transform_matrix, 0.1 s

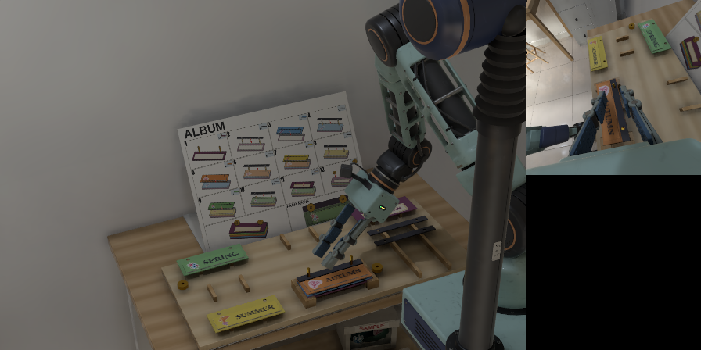R 411 164 99, -1 67 -74, 100 2 0, 32. Base. Camera -927 765 1214, 80 -28 -53, -36 -93 -5
matrix: -0.012 1.000 -0.013 0.411 0.742 0.018 0.670 0.164 0.670 -0.002 -0.742 0.099; gripper: 0.032
base: 0.000 0.000 0.000

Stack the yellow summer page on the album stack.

matrix: -0.004 1.000 -0.009 0.404 0.736 0.009 0.677 0.210 0.677 -0.003 -0.736 0.108; gripper: 0.067
